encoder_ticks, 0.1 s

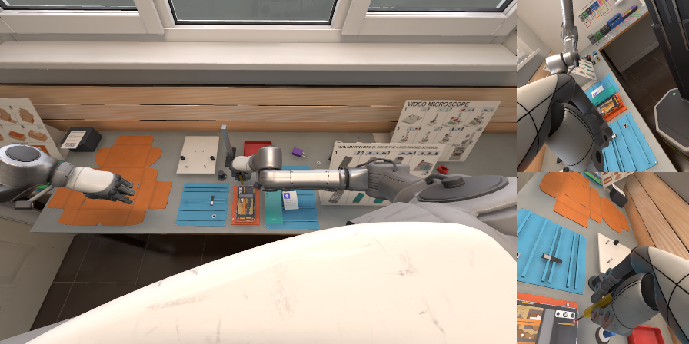R joints 24 38 -65 111 17 -50 28, 503 -70 117, 5 0 -100, 66 75 4, 4, tips 17 38 134, 26 58 135, 8 59 135, -11 38 70. L joints 53 78 -88 96 -38 57 67, 452 300 272, -6 -17 -98, 31 94 -17, 0, tips 23 -48 87, 19 -52 135, 6 -47 80, -11 -44 71. Torso joints 910. Base. Head -18 60. Camera 119 -19 829, 47 -16 -87, -31 -95 0
2317,2482,1309,3310,2243,1484,2369,4,17,38,134,26,58,135,8,59,135,-11,38,70,2650,2941,1050,3137,1620,2698,2809,0,23,-48,87,19,-52,135,6,-47,80,-11,-44,71,910,0,0,2048,1843,2730

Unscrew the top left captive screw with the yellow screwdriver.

2317,2482,1309,3309,2243,1484,2369,0,20,55,128,24,50,132,6,48,130,-11,38,70,2650,2941,1050,3137,1620,2698,2808,0,23,-48,87,18,-52,135,6,-47,80,-11,-44,71,910,0,0,2048,1844,2730
